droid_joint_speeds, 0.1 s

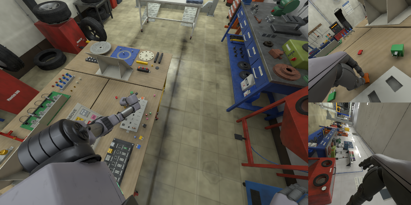R joints -11 52 135 154 46 -163, 509 -376 1270, 72 -62 -30, 67 53 52, 96, tips 15 -12 123, 26 105 124, 5 106 125, -16 106 122, -40 102 103. L joints 1 25 59 -13 -79 120, 296 605 864, -1 7 -100, 50 -86 -7, 0, tips 16 -38 124, 21 -55 125, 5 -44 75, -11 -40 66, -27 -37 60. Torso joints 668. Base. Camera 202 51 1763, 31 38 -87, 78 -63 0

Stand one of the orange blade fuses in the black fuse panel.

[0.00, 0.00, 0.00, 0.00, 0.00, 0.00, 0.00, 0.000, 0.000, 0.000, 0.000, 0.000, 0.000, 0.000, 0.000, 0.000, 0.000, 0.000, 0.000, 0.000, 0.000, 0.000, -0.32, 0.11, 0.28, 0.15, -0.01, 0.07, 1.00, 0.000, 0.000, 0.000, 0.000, 0.000, 0.000, 0.000, 0.000, 0.000, 0.000, 0.000, 0.000, 0.000, 0.000, 0.000, 0.000, 0.000, 0.000, 0.00]
